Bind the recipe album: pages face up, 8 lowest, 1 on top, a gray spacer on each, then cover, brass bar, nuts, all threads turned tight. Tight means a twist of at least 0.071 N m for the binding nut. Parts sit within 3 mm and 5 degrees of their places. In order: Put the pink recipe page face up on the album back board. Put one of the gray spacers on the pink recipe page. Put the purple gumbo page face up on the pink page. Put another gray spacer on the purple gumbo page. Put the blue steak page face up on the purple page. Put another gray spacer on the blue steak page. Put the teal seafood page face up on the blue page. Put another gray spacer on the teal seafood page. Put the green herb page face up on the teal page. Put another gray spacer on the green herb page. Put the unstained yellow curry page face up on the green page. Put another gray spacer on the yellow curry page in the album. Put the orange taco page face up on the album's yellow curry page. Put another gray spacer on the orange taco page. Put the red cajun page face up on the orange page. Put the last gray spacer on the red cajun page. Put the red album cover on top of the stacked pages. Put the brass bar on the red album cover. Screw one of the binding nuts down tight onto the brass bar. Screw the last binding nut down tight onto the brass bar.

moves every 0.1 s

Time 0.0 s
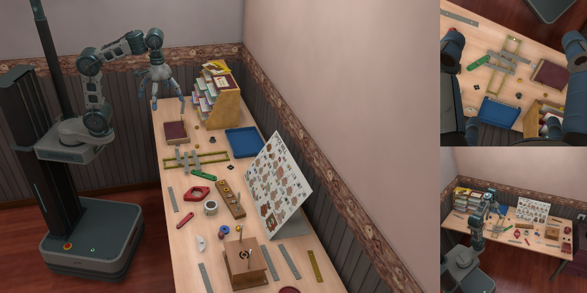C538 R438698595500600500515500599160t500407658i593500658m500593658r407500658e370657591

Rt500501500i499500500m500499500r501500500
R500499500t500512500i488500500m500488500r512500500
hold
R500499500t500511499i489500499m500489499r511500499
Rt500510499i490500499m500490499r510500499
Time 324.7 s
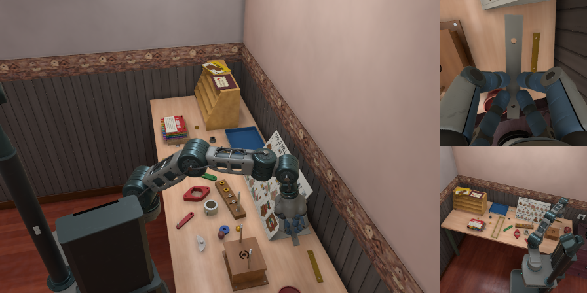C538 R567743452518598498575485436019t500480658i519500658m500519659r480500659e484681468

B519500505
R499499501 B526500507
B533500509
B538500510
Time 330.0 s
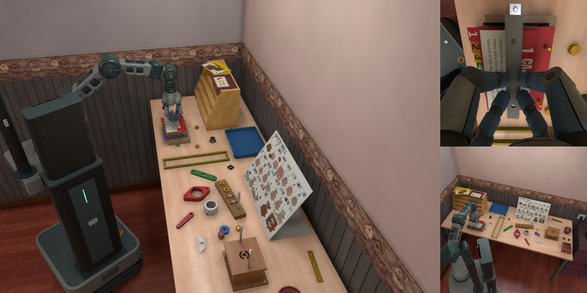C538 R440767661500600500586500448019t500480658i519500658m500519659r480500659e372685641

R505500500
R510501500
R517502500
R521503500500501500500
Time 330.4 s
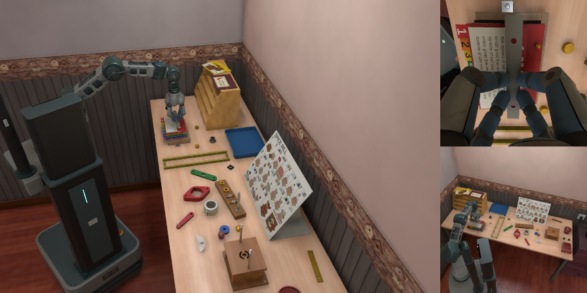C538 R445768661500600500585500448019t500480658i519500658m500519659r480500659e376688641

R523503500
R520504500
R514505500500500500500
R508505500
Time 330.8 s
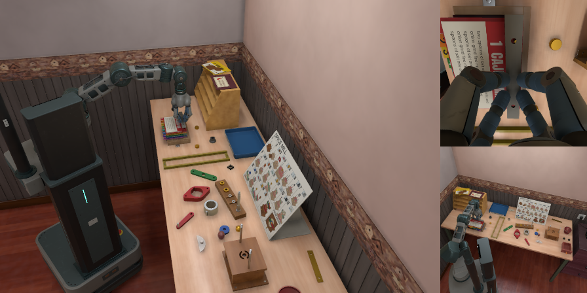C538 R453770660500600500585500447019t500480658i519500658m500519659r480500659e383694640

R504505500
R501505500
R500504500
R500503500
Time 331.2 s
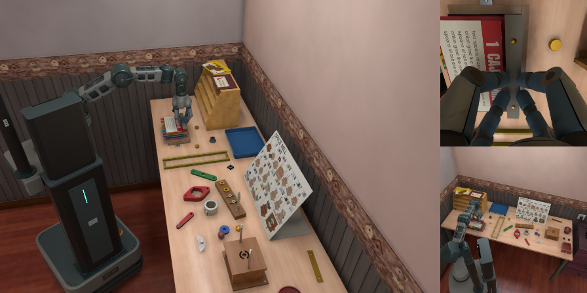C538 R453772660500600500585500447019t500480658i519500658m500519659r480500659e385696640

hold
hold
R500500500
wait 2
R500502500
R500504500
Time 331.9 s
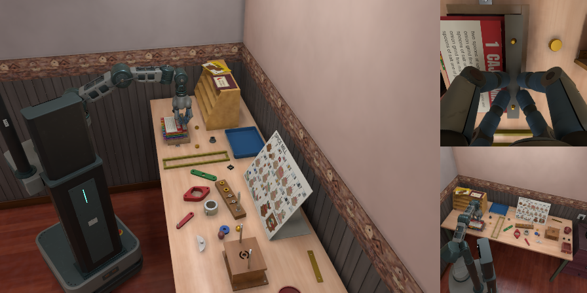C538 R453773660500600500585500448019t500480658i519500658m500519659r480500659e385696640

R500506500
R500505500t500517491
R500505500t500512494i482500490m500481489r519500490
Rt500503497i495500496m500495495r506500495
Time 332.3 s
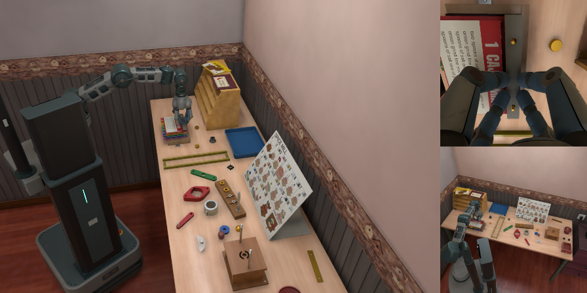C538 R453773660500600500585500448020t500480658i519500658m500519659r480500659e385696640

Rt500496499i504500499m500505498r497500498
Rt500495500i506500500m500506499r495500499
Rt500495501m500507500r495500500
R499502500t500491501i510500501m500510501r491500501
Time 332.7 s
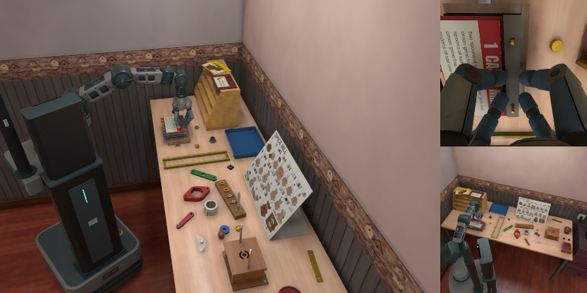C538 R453774660500600500585500447030t500475658i524500658m500525657r476500657e385697640

R499495500t500495500i506500500m500506500r495500500
R499489500i503500500m500503500r497500500
R500483500501501499500
R501478500502502499500
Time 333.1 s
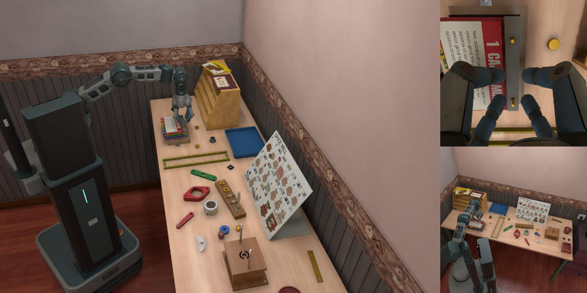C538 R453769660501600501585500447039t500471657i529500658m500529657r472500657e384695640

R501474501504504498500
R501472501507506496500
R501473501509509495500
R501474501511511494500
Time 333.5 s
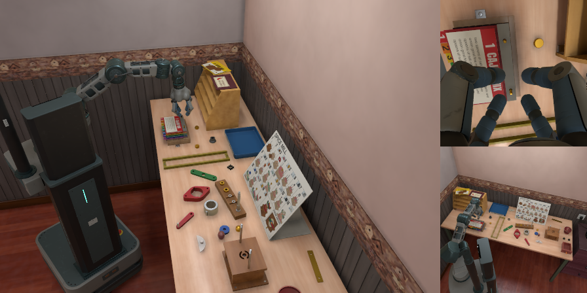C538 R454758661508599510578500438039t500471657i528500658m500529657r472500657e381688635

R502477502512511493500
R502478502513511493500
R501478502513512493500
R502479502513512493500
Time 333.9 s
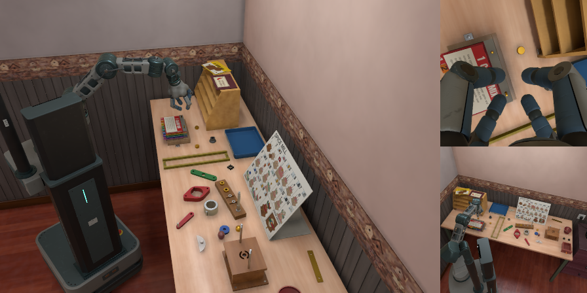C538 R455748663522594525567505426039t500471657i528500658m500529657r472500657e373679630

R502481504512512493500
R504484505512512493500
R506488505512512492500
R506491506512511492500
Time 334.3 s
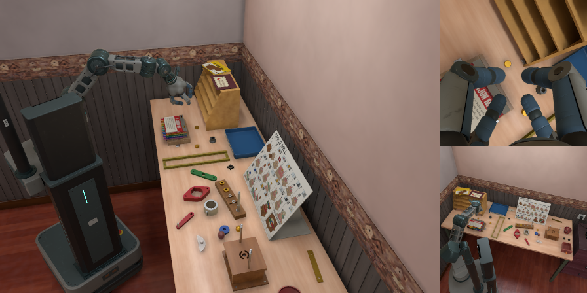C538 R458742665537586536554512416039t500471657i528500658m500529657r472500657e366674629

R507494508512511492500
R508496509512512493500
R509496509512512493500
R509496509512512492500
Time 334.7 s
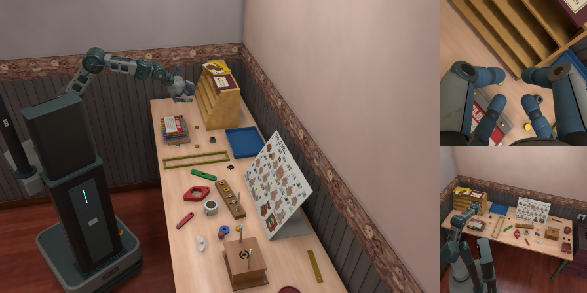C538 R462739669552574542540522411039t500471657i528500658m500529657r472500657e360673630

R509497508512512492500
R508497509512512492500
R508497510512512492500
R507498511512512492500
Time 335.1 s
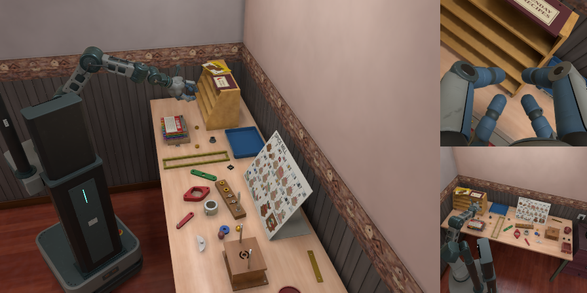C538 R466738673568559544528534410039t500471657i528500658m500529657r472500657e357673632

R506498514512512492500
R505497516512512493500
R503497518512512493500
R502498519512512492500
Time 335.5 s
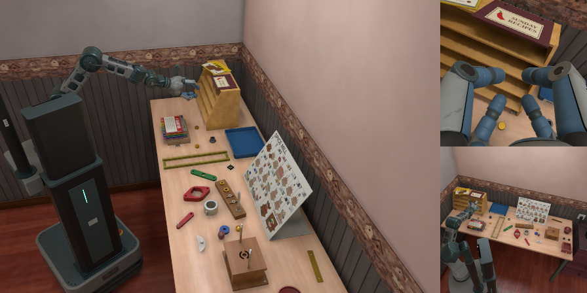C538 R468736680581544540516548414039t500471657i528500658m500529657r472500657e354675638

R502498520512512492500
R502498521512512492500
R502497521512512492500
R502498521511511492500
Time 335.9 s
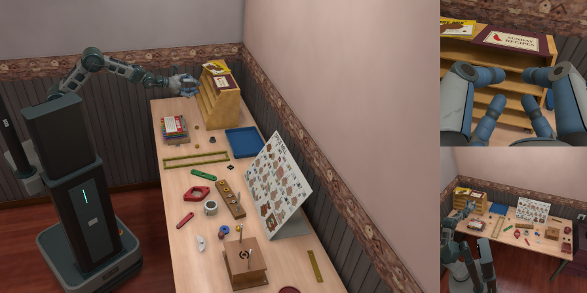C538 R470735688591528531508561421039t500471657i528500658m500529657r472500657e352679647

R502498518510510494500
R501498515508508495500
R500498511506506496500
R500499508504505497500
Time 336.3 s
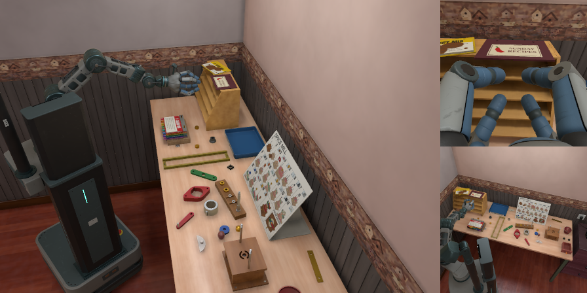C538 R471734694595519524505569428039t500471657i528500658m500529657r472500657e351685655

hold
hold
hold
hold
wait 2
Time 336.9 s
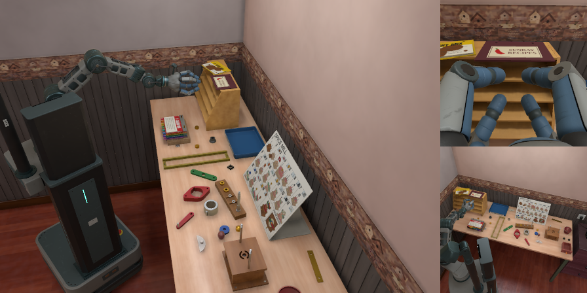C538 R471734694596518523504569428039t500471657i528500658m500529657r472500657e351686656

hold
hold
R501500499
hold
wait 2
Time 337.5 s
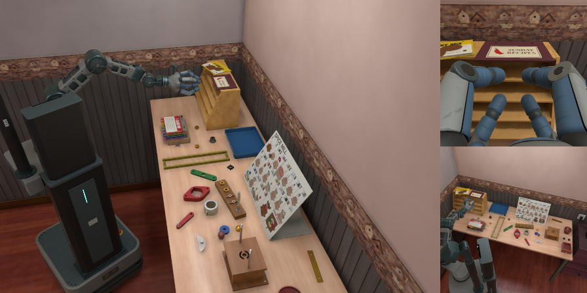C538 R471734694596518523504569428039t500471657i528500658m500529657r472500657e351686656

R507501502501500497500
R517502504501500495500
R529504506502500492500
R535504508503500490500
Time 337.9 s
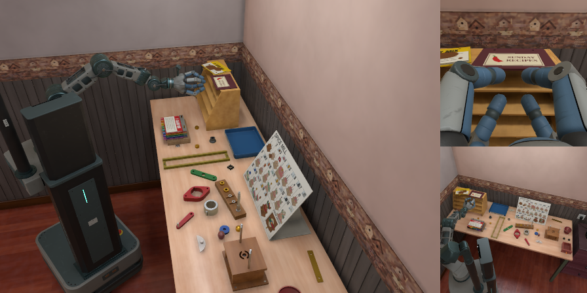C538 R480735696597509523510570430039t500471657i528500658m500529657r472500657e357692658

R534504508502500491500
R530502508501500493500
R524500506501500496500
R519500504
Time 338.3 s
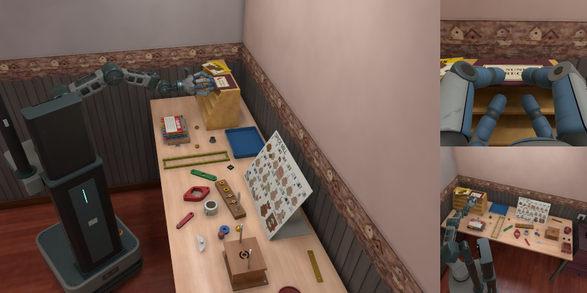C538 R492736699598501522515571431039t500471657i528500658m500529657r472500657e367704660

R513500503
R508500502
R504499502
hold
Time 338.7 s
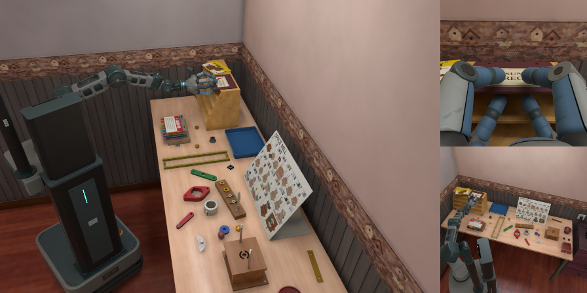C538 R495736699597501522515571431039t500471657i528500658m500529657r472500657e370707659

hold
Rt500505500i495500500m500495500r505500500
hold
Rt500505500i495500500m500495500r505500500
Rt500505500i494500500m500495500r505500500
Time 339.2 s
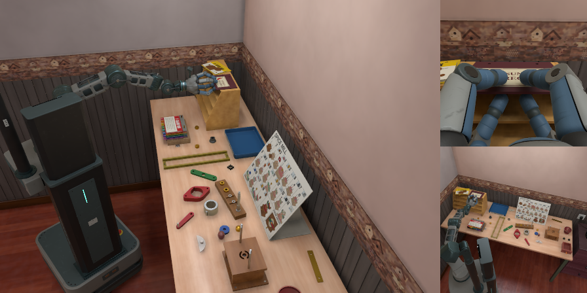C538 R495736699597501522516571431030t500476657i524500658m500525657r476500657e371707659

Rt500505500i495500500m500495500r505500500
Rt500505500i495500500m500495500r505500500
Rt500505500i494500500m500495500r505500500
Rt500505500i494500500m500495500r505500500
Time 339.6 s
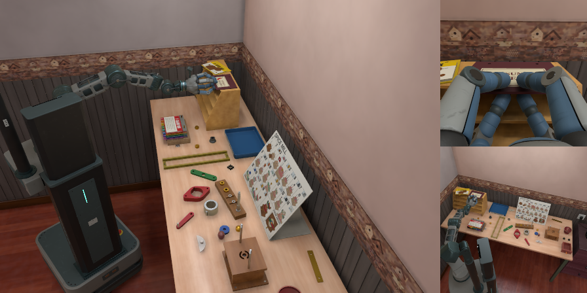C538 R495736699597501522516571431019t500482657i518500658m500519658r481500657e370707659

Rt500505500i494500500m500495500r505500500
Rt500505500i499500500m500495500r505500500
Rt500500499i500500499m500495500r505500500
Rt500506497i489500495m500491496r509500496
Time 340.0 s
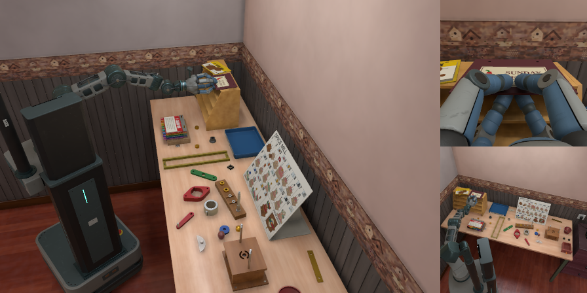C538 R495736699597501523516571431011t500485658i516500658m500515658r485500658e370707659

Rt500517490i472500483m500476484r524500484
Rt500522487i467500478m500470478r530500478
hold
R497498500t500518489i470500480
